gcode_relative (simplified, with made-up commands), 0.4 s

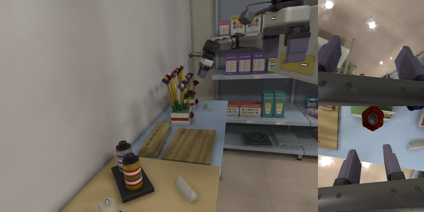R 391 -398 309, 36 -11 -93, 2 -99 12, 40. L 342 327 466, 0 0 -100, 0 -100 0, 94. Base. Camera 644 832 525, 2 -95 -30, -100 1 -9

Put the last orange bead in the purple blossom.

M2
